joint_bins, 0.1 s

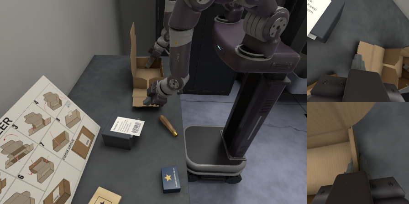R joints 3 38 57 79 -17 -28 12, 489 -181 27, 53 11 -84, 6 -99 -9, 13. L joints 21 46 31 105 -48 -40 37, 464 232 72, 54 -30 -79, 7 -92 39, 0. Torso joints 766. Base. Camera 406 834 604, 4 -75 -66, -100 -5 0

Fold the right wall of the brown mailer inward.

131 130 125 129 116 127 138 17 128 140 129 117 130 126 125 0 128 128 128 128
